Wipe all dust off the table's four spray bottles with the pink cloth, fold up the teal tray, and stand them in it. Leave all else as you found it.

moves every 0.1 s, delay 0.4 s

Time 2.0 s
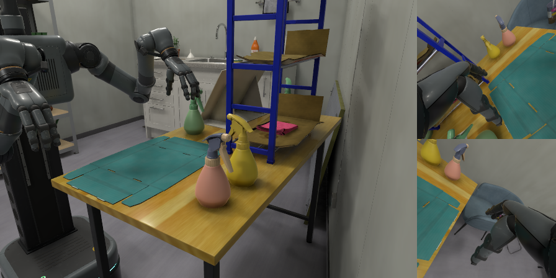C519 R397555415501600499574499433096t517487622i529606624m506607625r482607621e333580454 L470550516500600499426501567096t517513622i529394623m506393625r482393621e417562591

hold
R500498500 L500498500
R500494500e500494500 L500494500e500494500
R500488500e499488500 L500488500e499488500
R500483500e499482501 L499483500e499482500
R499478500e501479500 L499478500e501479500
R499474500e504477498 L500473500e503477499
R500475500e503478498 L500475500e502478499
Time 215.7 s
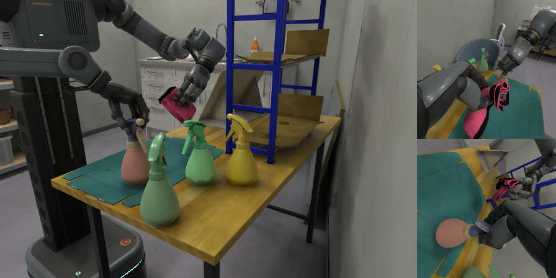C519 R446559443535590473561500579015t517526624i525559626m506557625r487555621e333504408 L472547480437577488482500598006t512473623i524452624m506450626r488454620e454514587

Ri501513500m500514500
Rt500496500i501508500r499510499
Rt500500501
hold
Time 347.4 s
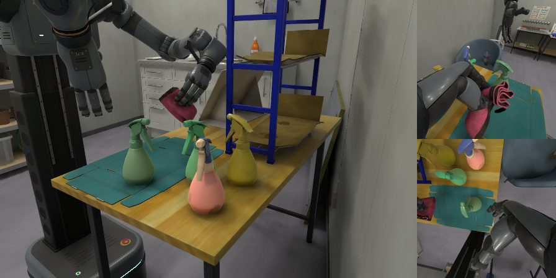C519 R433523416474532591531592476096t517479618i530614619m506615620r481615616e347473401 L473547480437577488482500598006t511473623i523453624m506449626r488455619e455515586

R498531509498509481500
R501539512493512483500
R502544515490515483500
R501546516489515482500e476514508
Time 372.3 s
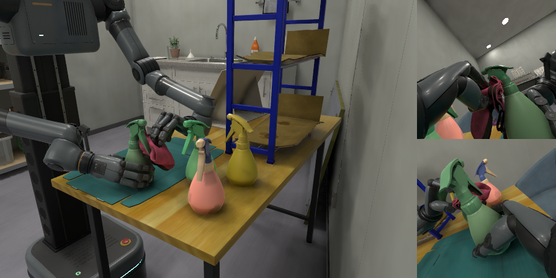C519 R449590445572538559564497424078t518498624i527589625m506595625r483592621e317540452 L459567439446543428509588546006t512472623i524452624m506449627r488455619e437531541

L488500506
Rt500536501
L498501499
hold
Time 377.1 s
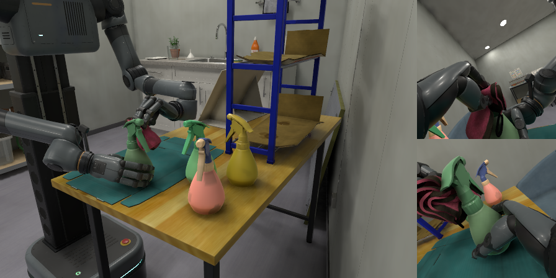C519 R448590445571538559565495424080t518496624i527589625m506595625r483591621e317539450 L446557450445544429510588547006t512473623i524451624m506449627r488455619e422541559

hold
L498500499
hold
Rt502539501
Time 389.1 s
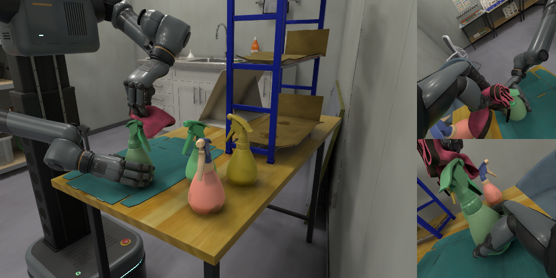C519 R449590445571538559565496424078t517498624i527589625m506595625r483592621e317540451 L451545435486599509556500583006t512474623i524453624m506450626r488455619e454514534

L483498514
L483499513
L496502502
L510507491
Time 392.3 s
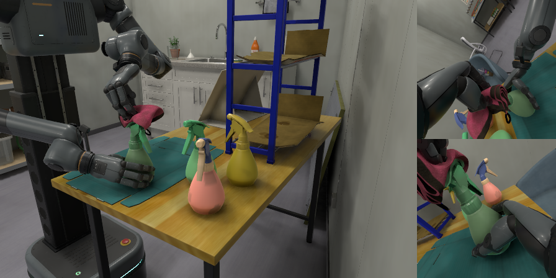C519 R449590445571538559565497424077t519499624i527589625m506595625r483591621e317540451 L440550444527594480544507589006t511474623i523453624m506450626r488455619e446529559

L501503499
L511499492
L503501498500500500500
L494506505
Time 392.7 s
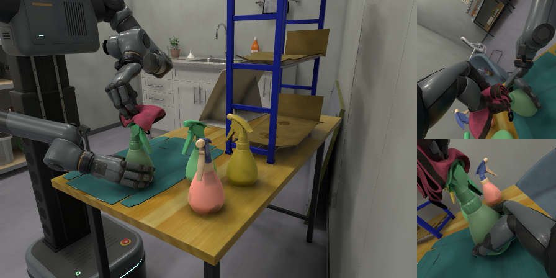C519 R449590445571538559565497424077t520499624i527589625m506595625r483591621e317540451 L441549443527594480544506589006t511474623i523453624m506450626r488455619e446529559

L501503500
L509499493
L503502498
L492507507499500499500
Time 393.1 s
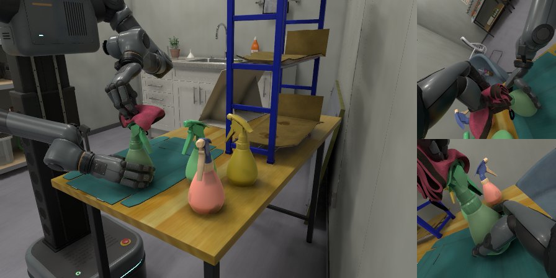C519 R449590445571538559565497424077t519498624i527589625m506595625r483591621e317540452 L441549443527594480544506589006t512474623i523453624m506450626r488455619e447528558

L489511509495500493500
L490514508491500488500
L485520511489500486500
L483523513490500487500
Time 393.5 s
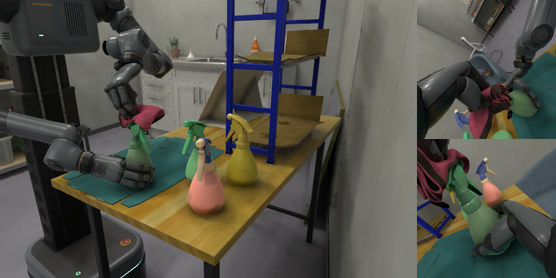C519 R449590445571538559565497424077t519498624i527589625m506595625r483591621e317540451 L441549443527594480544506589006t512474623i523453624m506450626r488455619e447528559

L496511504494500492500
L507499495
L503504498
L495511504
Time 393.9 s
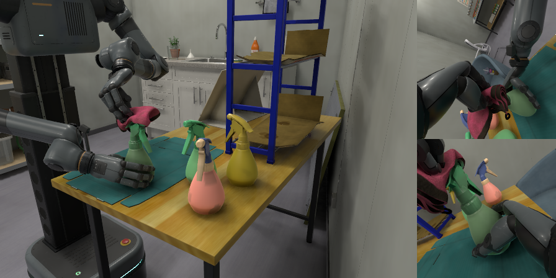C519 R449590445571538559565496424077t519499624i527589625m506595625r483591621e317540451 L436553447540586469545510588006t511474623i523453624m506450626r488455619e440533568

L501503500
L509495493
L504501497
Rt495535500i499481499r501493500 L496509504
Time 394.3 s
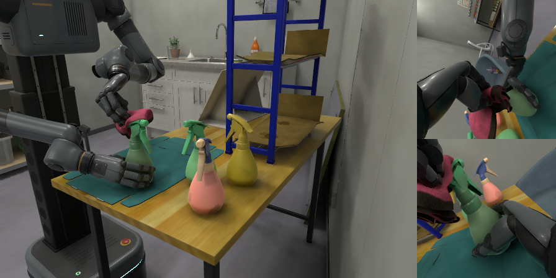C519 R449590445571538559565497424077t519499624i527589625m506595625r483591621e317540451 L434556448546581465546512588006t511474623i523453624m506450626r488455619e435535572

L502503500
L510494493
L504501498
L495510504
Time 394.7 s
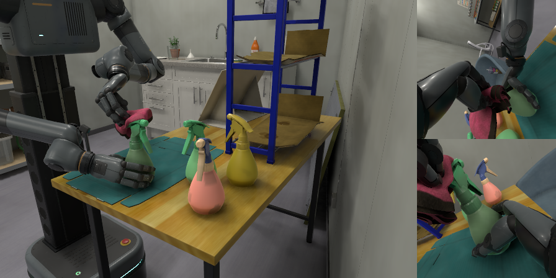C519 R449590445571538559565497424077t519499624i527589625m506595625r483591621e317540451 L434556448546582465546512588006t511474623i523453624m506450626r488455619e435535572

L501503500
L512492492
L513492491
L507497495
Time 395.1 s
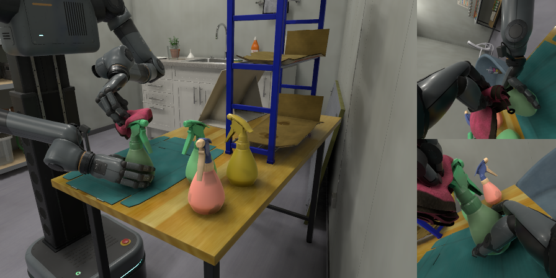C519 R449590445571538559565497424077t519498624i527589625m506595625r483591621e317540451 L434556448546582465546512588006t511474623i523453624m506450626r488455619e435535572

hold
hold
hold
hold
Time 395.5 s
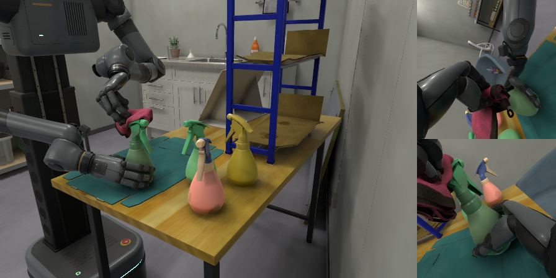C519 R449590445571538559565497424077t519499624i527589625m506595625r483591621e318540451 L436554447546582465546512588006t512474623i523453624m506450626r488455619e438534570

L508489495509500512500
L512478492519499524500
L512475488523499526500
L507479487525499522500
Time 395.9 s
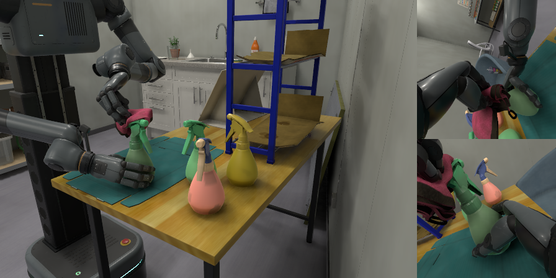C519 R449590445571538559565497424077t519499624i527589625m506595625r483591621e318540451 L436554447546582465546512588006t512474623i523453624m506450626r488455619e438534570

L501486484526498512500
L497497479527498500500
L493509475528498488500
L489517473528499481500e490462430
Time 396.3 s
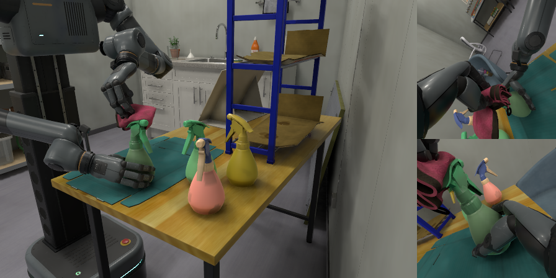C519 R449590445571538559565497424077t519498624i527589625m506595625r483591621e317540451 L439548445523596485543504590006t511474623i523453624m506450626r488455619e448527558

L490522475528500478500e484453431
L496524480526500479500e474456438
L508525495516500485500e481479467
L515525508507500493500
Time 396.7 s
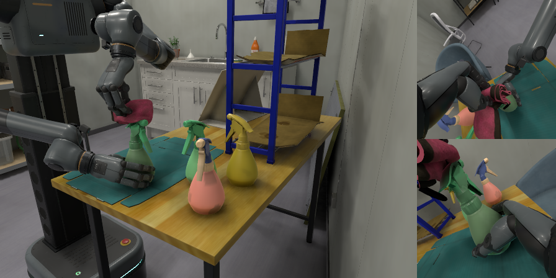C519 R449590445571538559565497424077t519498624i527589625m506595625r483591621e317540451 L437548437523593530539463584006t512474623i523453624m506450626r488456619e451511524

L514517510502500498500
L507507505
hold
L502503500
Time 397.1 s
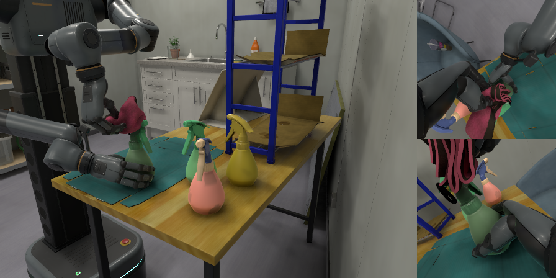C519 R449590445571538559565497424077t519498624i527589625m506595625r483591621e318540452 L437557433544570556525430567006t512474623i523453624m506450626r488456619e444500508

hold
L501502503
L494502508
L491501509
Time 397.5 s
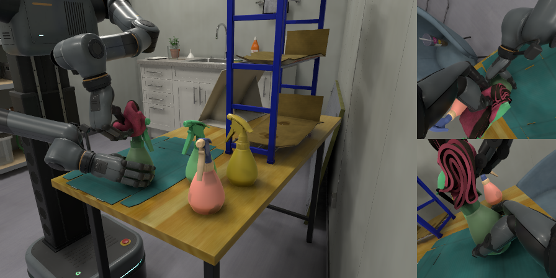C519 R449590445571538559565496424077t519498624i527589625m506595625r483592621e318540452 L438560434545569557525429566006t512474623i523453624m506450626r488456619e444500508

L502500501
L515500491
L520499486
L517499489
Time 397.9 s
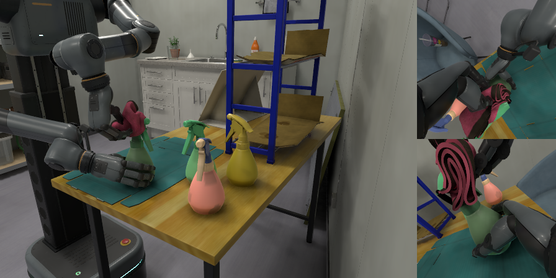C519 R449590445571538559565496424077t518498624i527589625m506595625r483592621e318540452 L437560436545569557525430567006t512474623i523453624m506450626r488455619e444501509

L503499500
L490499510
L485499514
L488500512
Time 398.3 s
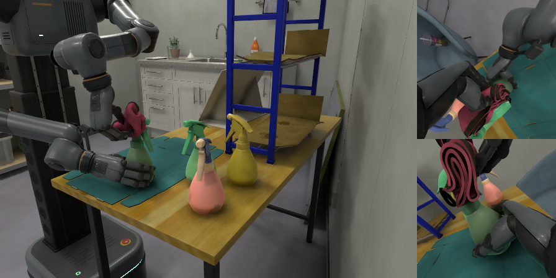C519 R449590445571538559565496424077t519498624i527589625m506595625r483591621e318540452 L440559433544569557525430566006t512474623i523453624m506450626r488455619e443500507

L501499501
L514499490
Rt497535501i499482500 L520499486
L516499489
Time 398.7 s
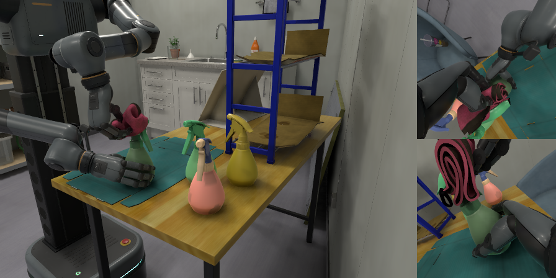C519 R449590445571538559565496424077t518498624i527589625m506595625r483591621e317540451 L436558436544570556525430567006t512474623i523453624m506450626r488455619e445502510

L503499500
L491498509
L485499514
L487499512
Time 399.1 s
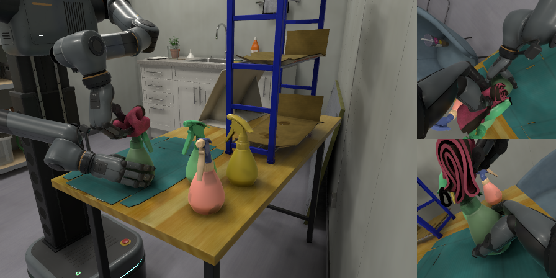C519 R449590445571538559565496424077t519498624i527589625m506595625r483591621e318540451 L440558433544569557525430567006t512474623i523453624m506450626r488455619e443500508

L501499501
L512499492
L510500493
L505500497
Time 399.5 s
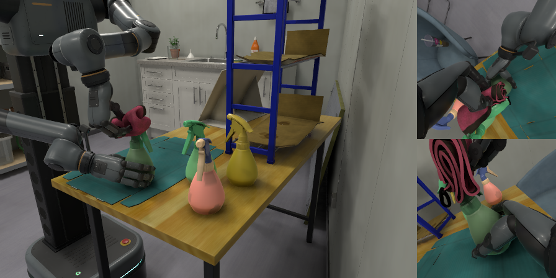C519 R449590445571538559565496424079t518497624i527589625m506595625r483591621e317540451 L436557436544570556525430567006t512474623i523453624m506450626r488455619e445502510

hold
hold
L501498499
L494488494498499501500
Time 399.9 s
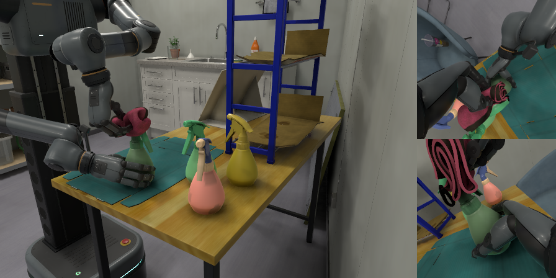C519 R449590445571538559565496424079t519497624i527589625m506595625r483591621e318540451 L438557434544570557525430567006t512474623i523453624m506450626r488455619e444500509

L489476491495499504500e506488498
L495469499487500511500e527491520
L506469511478500518500e542505547
L514471521473500522500e539520566
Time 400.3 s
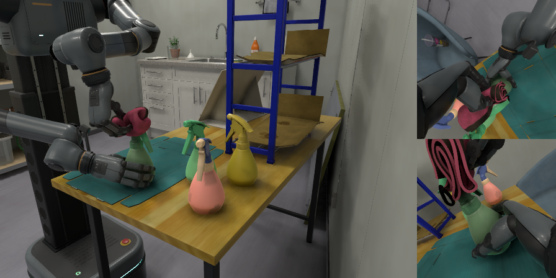C519 R449590445571538559565496424079t519497624i527589625m506595625r483591621e318540451 L438556434544570557525430567006t512474623i523453624m506450626r488455619e444500508

L517473524471500523500
L518480523471499523500
L518489521471499523500
L520501520471500523500
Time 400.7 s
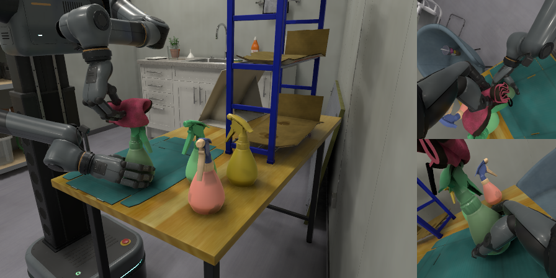C519 R449590445571538559565497424079t519497624i527589625m506595625r483591621e318540451 L436545434532585542534448579006t512474623i523453624m506450626r488455619e454499518

L522512520470500524500
L523520519470500524500
L524525518470499523500
L524527518470499523500e459535520
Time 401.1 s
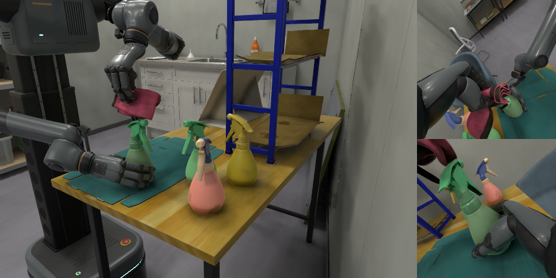C519 R449590445571538559565497424079t519497624i527589625m506595625r483591621e318539450 L442536442501600501543499590006t512473623i524452624m506449627r488455619e461511548

L523528516470499523500
L520531512473499521500
L516534505477500518500
L508537494486500512500
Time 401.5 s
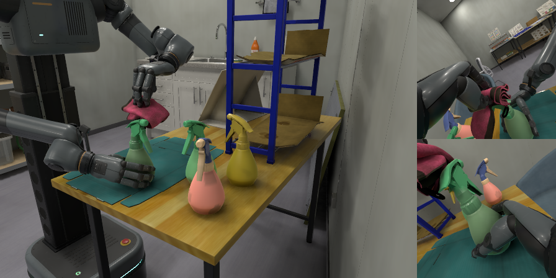C519 R449590445571538559565496424079t519497624i527589625m506595625r483591621e318539450 L451543450465582454532556576006t512472623i524452624m506449627r488455619e446528572

L501540484494500506500
L494538477
L490531476500500500500
L492519484
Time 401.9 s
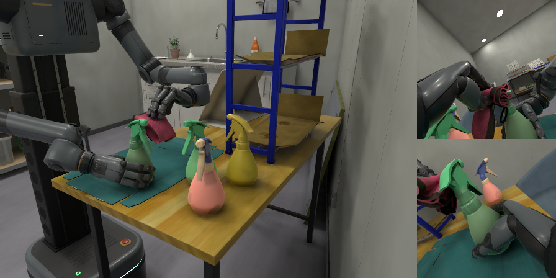C519 R449590445571538559565496424079t519497624i527589625m506595625r483591621e317540451 L458555453447548430512586549005t512472622i524451624m506448627r488454620e435536561

hold
Rt499538501r500494500
hold
hold
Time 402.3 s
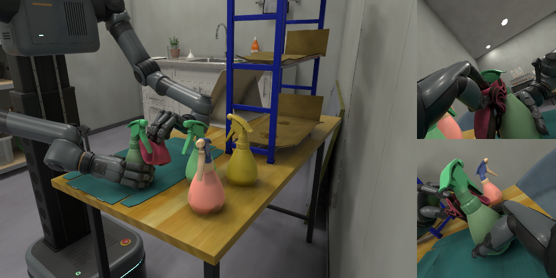C519 R449590445571538559565497424079t519497624i527589625m506595625r483591621e317540451 L456569445445543428509588546005t512472622i524451624m506448627r488454620e435535549

L504501495
L511501490
L516501486
L518500486
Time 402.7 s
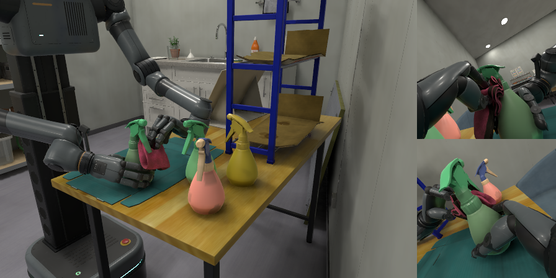C519 R449590445571538559565496424079t519497624i527589625m506595625r483591621e317540450 L456570444446544428510588547005t512472622i524451624m506448627r488454620e436534547

L508500494
L493500504
L484501511
L482500512
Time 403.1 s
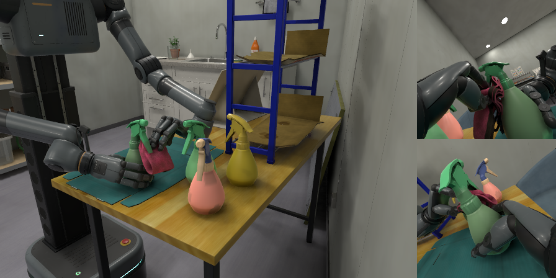C519 R449590445571538559565496424079t520497624i527589625m506595625r483591621e317540450 L460570439445544429510588547005t512472622i524451624m506448627r488454620e441527537

L492500504
L506501493
L514501486
L517500485
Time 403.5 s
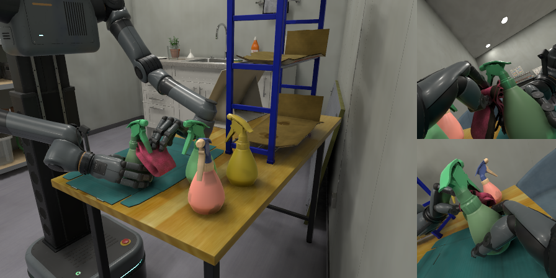C519 R449590445571538559565496424079t520497625i527589625m506595625r483591621e317540450 L457570441446544429510588547006t512472622i524451624m506448627r488454620e436533545

L507500493
L493500504
L484500511
L482499513
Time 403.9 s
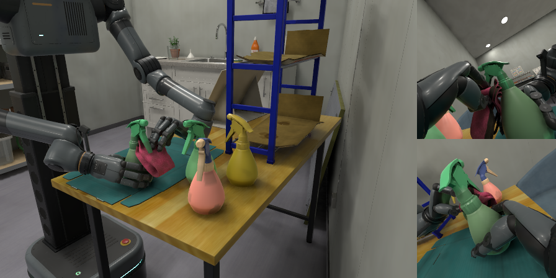C519 R449590445571538559565496424079t520497624i527589625m506595625r483591621e317540450 L459570439446544429510588547006t512472622i524451624m506448627r488454620e439530540

L492500504t508468488i498520490m500515491
L506501493t508471490i499518491m500514492
L515501486t508469488i498520490
L517500485t509465486i498522489m500515491
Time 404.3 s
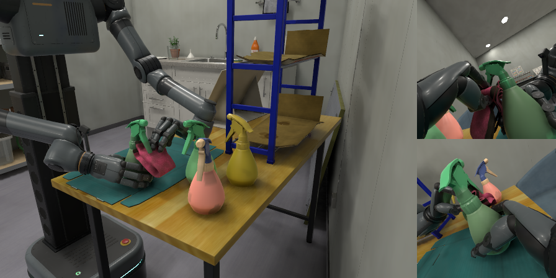C519 R449590445571538559565496424079t520497624i527589625m506595625r483591621e317540451 L458570440446544429510588547005t512472622i524451624m506448627r488454620e437532542

L507500492
L493500503
L484500510
L482500513
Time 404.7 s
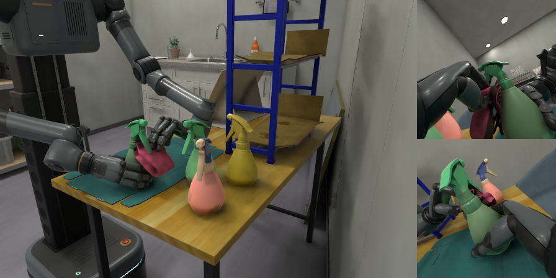C519 R449590445571538559565496424079t521497625i527589625m506595625r483591621e317540451 L459570438446544428510588547006t512472622i524451624m506448627r488454620e440528537

L492500504
L506501493
L515501486
L517500485
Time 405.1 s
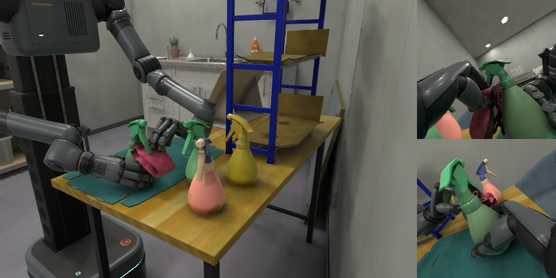C519 R449590445572538559565496424079t521497625i527590625m506595625r483591621e317540451 L457570439446544429510588547005t512472623i524451624m506448627r488454620e437532542

L507499492
L493499502
L484500510
L482500513
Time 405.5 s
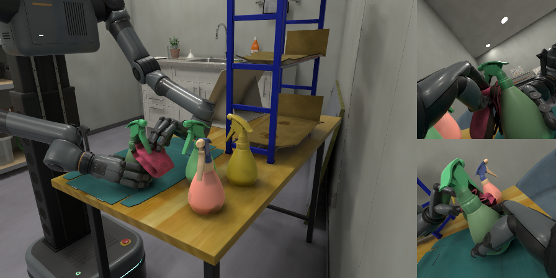C519 R449590445571538559565496424079t521497625i527590625m506595625r483591621e317540451 L459570438446544428510588547005t512472623i524451624m506448627r488454620e440528536

L487500508
L494500502
hold
L497502500
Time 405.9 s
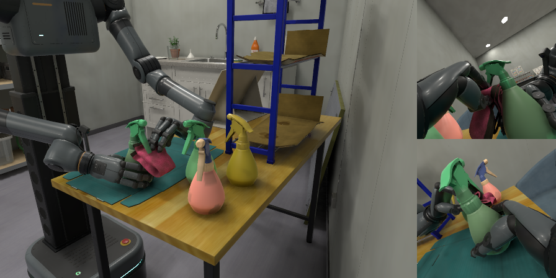C519 R449590445572538558564496424079t521497625i527590625m506595625r483591621e317540451 L457570439446544429510588547005t512472623i524452624m506448627r488454620e437532541

hold
hold
L507497515500501501500
L516491528499501502500
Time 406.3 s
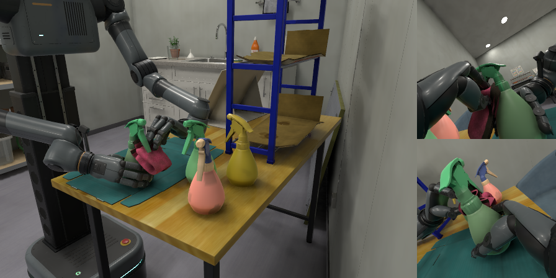C519 R449590445572537559565495424079t520497624i527589625m506595625r483591621e317539450 L454570441446544428510588547005t511472622i524451624m506448627r488454620e433535546

L513484520495494507500e495506522
L504482503492488512500t508471490i499518491m500514492e487508517
L491497490493490510500e486507503
L484511483496495505500t509468488i498520490m500515492
L489512487498498502500t508469489i498520491m500514492
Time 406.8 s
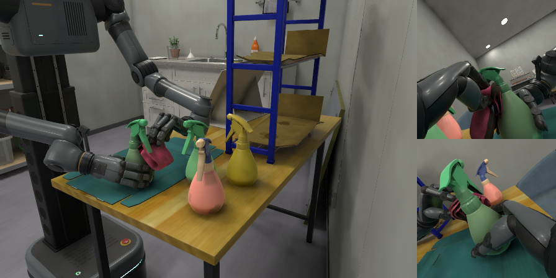C519 R449590445571538559565496424079t521497624i527589625m506595625r483591621e317540450 L457568447445543428509588546006t512472622i524451624m506448627r488454620e434536550

Lt507477493i499515493m500512493r500501500
Lt507478494i499514494
L498502499t508474492i499516493m500513493
Lt508471490i499518491m500514492r500502499
